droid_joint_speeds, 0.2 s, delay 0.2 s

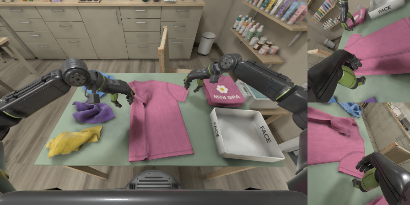R joints 72 50 -74 86 92 -57 -24, 553 -207 74, 0 0 -100, 59 81 0, 30, tips 15 24 124, 21 70 125, 4 69 125, -12 70 122, -28 72 109. L joints 61 54 -58 121 80 -69 0, 416 128 123, 0 0 -100, -48 87 0, 31, tips 15 -24 125, 21 -70 126, 4 -70 126, -13 -70 122, -28 -72 110. Torso joints 373. Base. Head 0 52. Camera 98 0 535, 62 0 -79, 0 -100 0

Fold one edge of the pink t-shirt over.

[-0.01, 0.00, 0.00, -0.01, 0.00, 0.01, -0.01, 0.68, 0.000, 0.000, 0.000, 0.000, 0.000, 0.000, 0.000, 0.000, 0.000, 0.000, 0.000, 0.000, 0.000, 0.000, 0.000, -0.02, 0.00, -0.01, 0.00, -0.02, 0.01, -0.01, 0.68, 0.000, 0.000, 0.000, 0.000, 0.000, 0.000, 0.000, 0.000, 0.000, 0.000, 0.000, 0.000, 0.000, 0.000, 0.000, 0.006, 0.000, 0.000, 0.00, 0.00, 0.00]
